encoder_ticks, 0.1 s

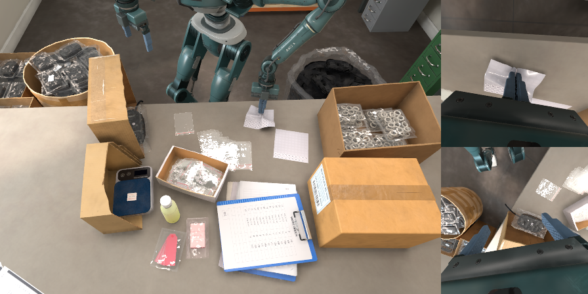R joints 103 5 -86 86 -77 96 -98, 413 56 317, 0 0 -100, 0 100 0, 110. L joints 55 113 -124 133 10 -35 101, 141 455 15, 25 16 -95, -56 83 -1, 2. Torso joints 388. Camera 835 827 928, -40 -35 -85, -67 74 1
3225,2103,1075,3021,1172,3146,932,110,2671,3333,639,3563,2161,1647,3201,2,388

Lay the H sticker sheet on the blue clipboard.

3225,2103,1075,3021,1172,3146,932,110,2660,3338,660,3565,2183,1650,3187,0,388
